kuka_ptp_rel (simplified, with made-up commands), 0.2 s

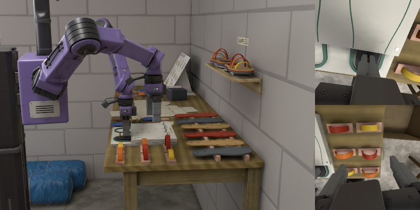R joints 154 50 30 118 -34 -85 67, 435 -257 172, 0 0 -100, 0 -100 0, 94. L joints 128 1 49 112 -43 -53 87, 369 -18 40, 0 0 -100, -16 -99 0, 4. Torso joints 689. Base. Camera 120 -1629 520, 23 95 -21, 97 -24 0

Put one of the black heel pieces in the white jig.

L: PTP_REL {A1 0.03, A2 0.01, A3 -0.04, A4 0.07, A5 -0.04, A6 0.07, A7 0.01}
L: GRIP(17.7)
